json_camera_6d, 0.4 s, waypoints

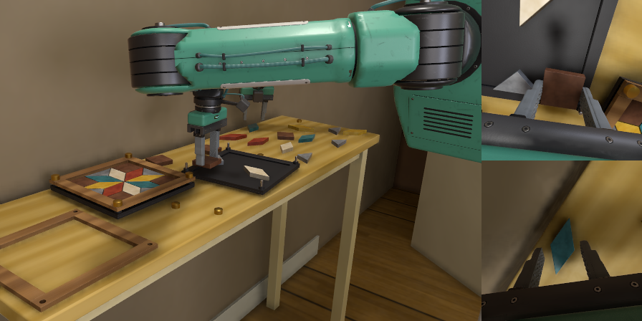R 45 -154 1596, -8 82 57, 99 -1 14, 52. L -84 -9 1154, -4 95 32, -47 27 -84, 53. Base. Camera 1280, 4 -94 -33
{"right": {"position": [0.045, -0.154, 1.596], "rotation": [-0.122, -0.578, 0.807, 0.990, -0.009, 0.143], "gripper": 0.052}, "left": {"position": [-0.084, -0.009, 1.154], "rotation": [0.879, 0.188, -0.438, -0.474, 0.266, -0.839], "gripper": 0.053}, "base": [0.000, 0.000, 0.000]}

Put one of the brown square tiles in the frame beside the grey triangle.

{"right": {"position": [0.043, -0.128, 1.604], "rotation": [-0.114, -0.577, 0.808, 0.991, -0.008, 0.134], "gripper": 0.052}, "left": {"position": [-0.085, 0.007, 1.160], "rotation": [0.883, 0.191, -0.428, -0.467, 0.269, -0.843], "gripper": 0.043}, "base": [0.000, 0.000, 0.000]}
